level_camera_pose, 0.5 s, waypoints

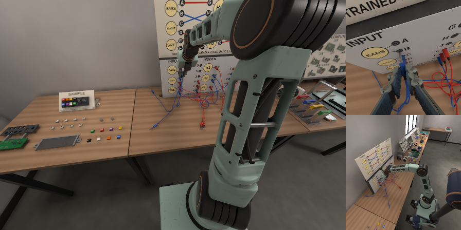R 58 363 689, -9 83 56, 99 2 14, 13. Base. Head -7 47. Camera 593, 0 74 68, 100 0 0
R514591422491583556599502514013 B500500500 E500500

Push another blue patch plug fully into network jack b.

R514591428491582557599501514000
